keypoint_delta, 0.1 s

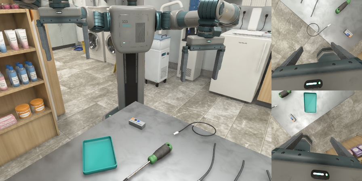R -251 187 653, 0 100 0, -99 0 -15, 128. L 260 285 680, 0 100 0, -99 0 -15, 128. Camera 496, 0 45 89, 100 0 0

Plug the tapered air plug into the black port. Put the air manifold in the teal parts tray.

R518510500461500494541500500 L492507490542500495458500507
